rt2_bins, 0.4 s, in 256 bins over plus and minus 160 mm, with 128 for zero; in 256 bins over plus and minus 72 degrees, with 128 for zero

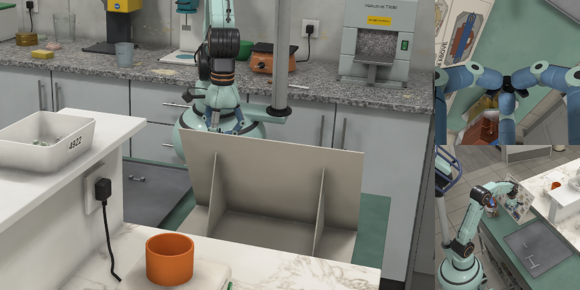R 474 175 179, -1 0 -100, -100 2 1, 12, tips 0 -14 130, 12 6 130, -13 7 131. Base. Camera 1974 621 741, -90 -27 -35, -30 95 3

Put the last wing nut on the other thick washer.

0 94 195 146 128 128 145 255 128 128 128 128 128 128 128 128 128 128 128 128
